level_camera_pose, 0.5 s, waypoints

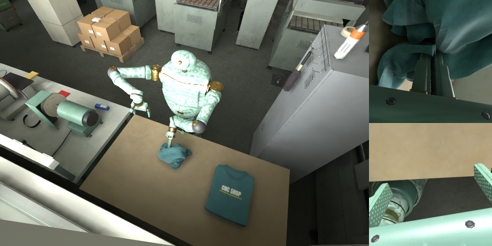R -312 1060 845, 0 100 0, -98 0 22, 110. L -98 1229 652, -19 58 -79, -13 -81 -57, 3. Base. Camera 1283, 2 81 58, 100 -2 0
R422765461500600500402500522110 L475807413481558421487419443003 B500500500

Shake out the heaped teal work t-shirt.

R422765461500600500403500523110 L475792415481567428483426435000
